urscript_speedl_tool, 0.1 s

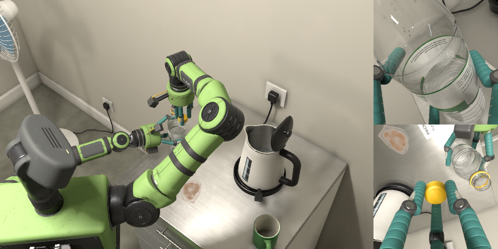R -61 1099 965, 0 100 0, -82 0 58, 30. L -79 1264 1049, 90 21 38, 39 0 -92, 86. Camera 1340, -3 76 65, 100 4 0

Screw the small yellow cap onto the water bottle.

speedl(in_tool([-0.100, 0.107, 0.009, 0.01, 0.02, -0.71]), a=5) # right
rq_move(203) # right
speedl(in_tool([0.000, 0.000, 0.000, 0.00, 0.00, 0.00]), a=5) # left
rq_move(65) # left
